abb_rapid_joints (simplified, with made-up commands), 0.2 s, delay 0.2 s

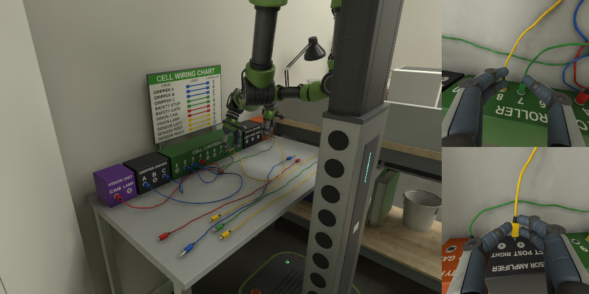R joints -2 -11 93 -35 -78 -88, 402 -257 879, 4 11 -99, -12 99 10, 7, tips 0 -13 144, 12 11 146, -12 11 146. L joints -39 10 70 -27 -100 -49, 427 -4 878, 5 -11 -99, -2 99 -11, 23, tips 0 20 145, 12 -20 147, -12 -20 147. Torso joints 826. Base. Camera -430 936 1397, 65 -66 -38, -72 -70 -2
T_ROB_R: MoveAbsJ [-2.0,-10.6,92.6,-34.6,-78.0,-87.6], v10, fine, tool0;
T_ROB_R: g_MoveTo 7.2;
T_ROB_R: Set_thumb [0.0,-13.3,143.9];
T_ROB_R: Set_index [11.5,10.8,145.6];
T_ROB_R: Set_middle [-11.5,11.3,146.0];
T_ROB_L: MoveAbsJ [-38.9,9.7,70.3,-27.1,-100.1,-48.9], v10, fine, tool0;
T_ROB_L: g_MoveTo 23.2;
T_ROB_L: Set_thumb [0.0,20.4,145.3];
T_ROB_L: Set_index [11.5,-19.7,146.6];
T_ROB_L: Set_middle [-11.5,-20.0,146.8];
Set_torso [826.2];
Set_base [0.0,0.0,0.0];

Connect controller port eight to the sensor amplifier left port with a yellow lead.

T_ROB_R: MoveAbsJ [-13.1,-7.0,87.5,-34.4,-83.3,-77.9], v300, fine, tool0;
T_ROB_R: g_MoveTo 0.0;
T_ROB_R: Set_thumb [0.0,-6.6,141.4];
T_ROB_R: Set_index [11.5,5.8,143.4];
T_ROB_R: Set_middle [-11.5,5.1,143.8];
T_ROB_L: MoveAbsJ [-32.5,0.2,82.4,-22.9,-107.5,-39.4], v300, fine, tool0;
T_ROB_L: g_MoveTo 22.9;
T_ROB_L: Set_thumb [0.0,20.2,145.3];
T_ROB_L: Set_index [11.5,-19.9,146.7];
T_ROB_L: Set_middle [-11.5,-20.2,147.1];
